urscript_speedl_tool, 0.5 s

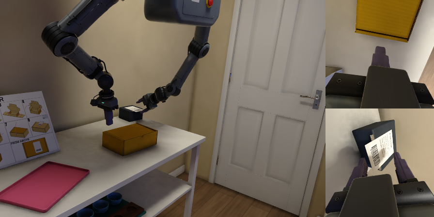R -98 508 1850, -61 58 54, -43 -82 38, 60. L -214 455 1341, 11 98 13, 77 0 -64, 0. Base. Camera 610, 2 26 96, 100 -9 0

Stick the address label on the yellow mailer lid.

speedl(in_tool([0.001, -0.001, 0.024, 0.00, 0.00, 0.00]), a=5) # right
rq_move(93) # right
speedl(in_tool([0.000, 0.000, 0.000, 0.00, 0.00, 0.00]), a=5) # left
rq_move(255) # left
set_base([0.000, 0.000, 0.000])
